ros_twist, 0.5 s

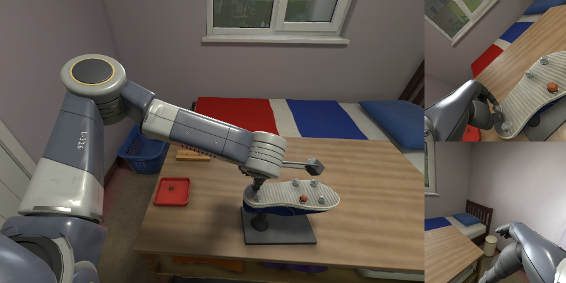R 301 -502 374, 61 8 -79, 60 -70 39, 96, tips 15 -12 123, 21 106 124, 4 106 125, -13 107 122, -28 104 102. L 491 50 192, -1 1 -100, -98 -20 1, 3, tips 15 -34 124, 16 -61 125, 6 -44 70, -10 -41 62, -21 -39 55. Base. Head 22 39. Camera 112 30 636, 72 29 -63, 37 -93 0

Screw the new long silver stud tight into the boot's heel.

right_twist: {linear: {x: 0.001, y: 0.001, z: 0.000}, angular: {x: 0.00, y: 0.00, z: 0.00}}
right_gripper: {position: 0.096}
right_thumb: {thumb_x: 0.000, thumb_y: 0.000, thumb_z: 0.000}
right_index: {index_x: 0.000, index_y: 0.000, index_z: 0.000}
right_middle: {middle_x: 0.000, middle_y: 0.000, middle_z: 0.000}
right_ring: {ring_x: 0.000, ring_y: 0.000, ring_z: 0.000}
right_little: {little_x: 0.000, little_y: 0.000, little_z: 0.000}
left_twist: {linear: {x: 0.002, y: 0.000, z: 0.000}, angular: {x: -0.01, y: 0.00, z: -1.66}}
left_gripper: {position: 0.000}
left_thumb: {thumb_x: -0.001, thumb_y: 0.002, thumb_z: 0.000}
left_index: {index_x: 0.000, index_y: 0.002, index_z: -0.002}
left_middle: {middle_x: 0.000, middle_y: 0.000, middle_z: -0.005}
left_ring: {ring_x: 0.000, ring_y: -0.002, ring_z: -0.006}
left_little: {little_x: 0.000, little_y: -0.002, little_z: -0.003}
cmd_vel: {linear: {x: 0.000, y: 0.000}, angular: {z: 0.000}}
head: {pan: 0.00, tilt: 0.00}
